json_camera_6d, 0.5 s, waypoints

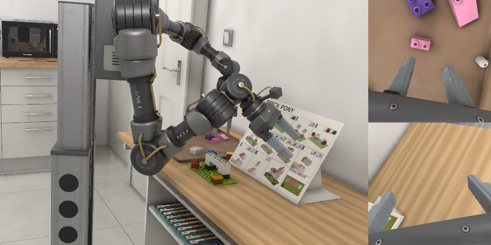R 284 59 1171, 71 70 0, -37 38 -85, 110. L 171 38 1992, -8 97 24, 98 4 17, 44. Base. Camera 566, 7 -97 -24
{"right": {"position": [0.284, 0.059, 1.171], "rotation": [0.596, -0.605, -0.529, -0.372, 0.376, -0.849], "gripper": 0.110}, "left": {"position": [0.171, 0.038, 1.992], "rotation": [-0.160, -0.247, 0.956, 0.984, 0.039, 0.174], "gripper": 0.044}, "base": [0.000, 0.000, 0.000]}

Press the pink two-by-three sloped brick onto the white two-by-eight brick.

{"right": {"position": [0.284, 0.059, 1.171], "rotation": [0.595, -0.605, -0.529, -0.372, 0.376, -0.849], "gripper": 0.110}, "left": {"position": [0.180, 0.030, 2.081], "rotation": [-0.712, -0.222, 0.666, 0.698, -0.116, 0.707], "gripper": 0.044}, "base": [0.000, 0.000, 0.000]}
